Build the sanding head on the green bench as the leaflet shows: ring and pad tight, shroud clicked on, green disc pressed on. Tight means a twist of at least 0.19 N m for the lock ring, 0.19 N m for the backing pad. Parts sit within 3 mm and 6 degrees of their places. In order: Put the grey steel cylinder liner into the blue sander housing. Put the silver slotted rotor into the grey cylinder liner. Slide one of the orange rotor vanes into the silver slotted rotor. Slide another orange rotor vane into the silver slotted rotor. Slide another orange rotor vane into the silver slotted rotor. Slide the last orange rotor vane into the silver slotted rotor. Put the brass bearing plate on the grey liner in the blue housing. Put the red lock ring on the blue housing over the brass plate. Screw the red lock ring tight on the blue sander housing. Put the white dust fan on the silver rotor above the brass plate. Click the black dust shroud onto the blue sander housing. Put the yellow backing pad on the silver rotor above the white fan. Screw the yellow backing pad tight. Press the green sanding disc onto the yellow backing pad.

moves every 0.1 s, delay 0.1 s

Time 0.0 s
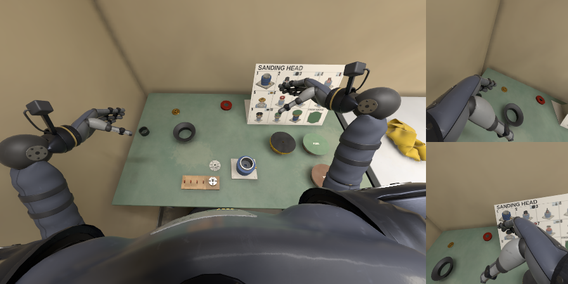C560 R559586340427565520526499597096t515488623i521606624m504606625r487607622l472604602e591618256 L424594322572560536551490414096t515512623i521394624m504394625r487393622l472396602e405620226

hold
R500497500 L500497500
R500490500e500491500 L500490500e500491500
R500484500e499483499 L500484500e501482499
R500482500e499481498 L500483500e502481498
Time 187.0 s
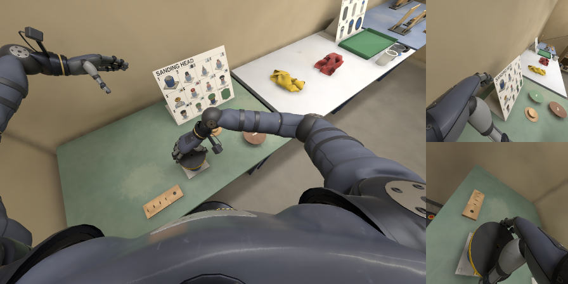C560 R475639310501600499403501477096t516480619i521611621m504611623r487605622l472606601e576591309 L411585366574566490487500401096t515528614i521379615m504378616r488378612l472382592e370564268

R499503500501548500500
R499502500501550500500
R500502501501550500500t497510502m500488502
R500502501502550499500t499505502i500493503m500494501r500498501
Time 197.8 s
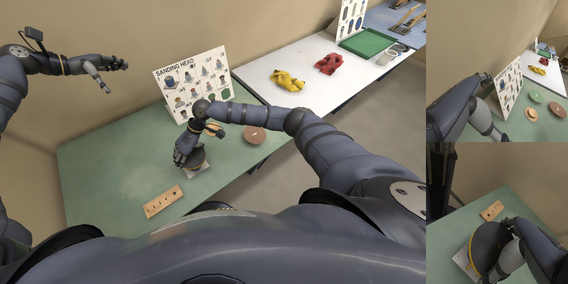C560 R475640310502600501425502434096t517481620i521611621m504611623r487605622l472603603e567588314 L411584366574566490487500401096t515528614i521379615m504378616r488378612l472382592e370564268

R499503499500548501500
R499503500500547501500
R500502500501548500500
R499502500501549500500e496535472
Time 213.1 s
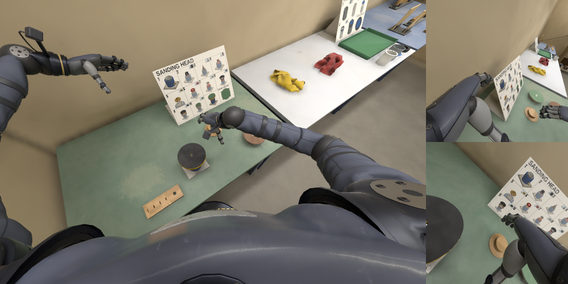C560 R498639341500600500436501577096t515469612i522625612m504625613r487625609l471621588e588599296 L411585366574566490487500401096t515528614i521379615m504378616r488378612l472382592e371564268

R532511542500499500500
R532510543500499500500
R532510542
R532510542501499500500
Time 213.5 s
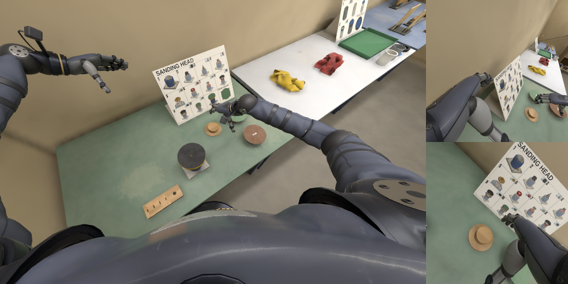C561 R512643360500600500434500575096t515469612i522625612m504625613r487625609l471621588e594593297 L411584366574566490487500401096t515528614i521379615m504378616r488378612l472382592e370564268

R531510542
R531510542500499500500
R529509539500499500500
R527509535
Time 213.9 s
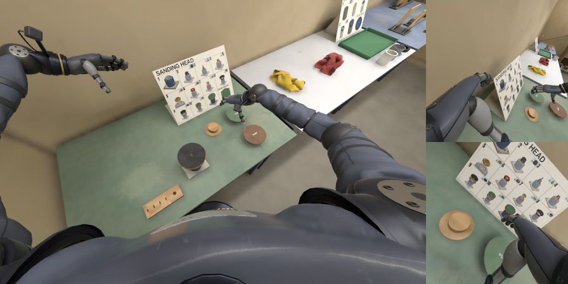C560 R526648378500600499433501574096t515469612i522625612m504625613r487625609l471621588e594590300 L411584366574566490487500401096t515528614i521379615m504378616r488378612l472382592e370564268

R521510527501499500500
R513512517
R506513508
R502512503
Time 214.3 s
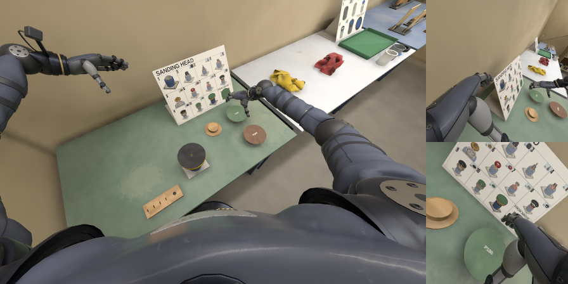C561 R534653388500600500432500573096t515469612i522625612m504625613r487625609l471621588e590589304 L411584366574566490487500401096t515528614i521379615m504378616r488378612l472382592e371564268

R501507500
R500502499
hold
hold
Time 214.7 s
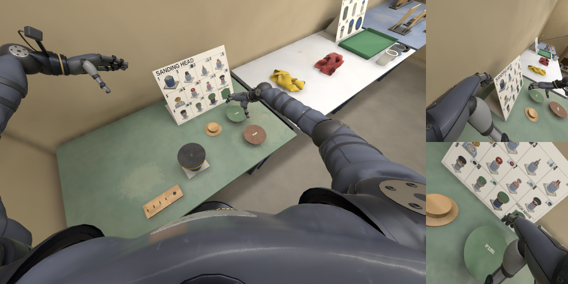C561 R534655389500600500432500573096t515469612i522625612m504625613r487625609l471621588e588590304 L411584366574566490487500401096t515528614i521379615m504378616r488378612l472382592e371564268

R500508498
R500516497
R500517498
R500512499t500504502i499495503m500497503r500497503l501496504
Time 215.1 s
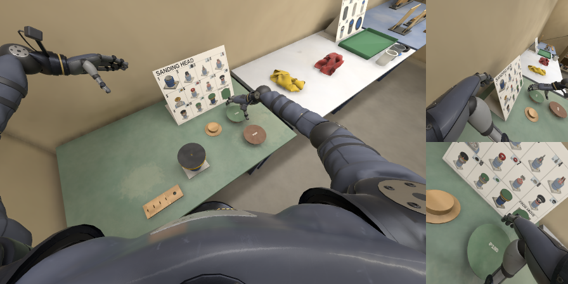C560 R534660388500600500432500573096t515469612i522625612m504625613r487625609l471621588e587592303 L411584366574566490487500401096t515528614i521379615m504378616r488378612l472382592e371564268

R500508500t500505503i499494504m500496504r500496504l501495505
R500505500m500495504r500496504
R500503500i500497503m500495504r500495504l500496504
Rt500501501i500497503m500495504r500494504l500496504
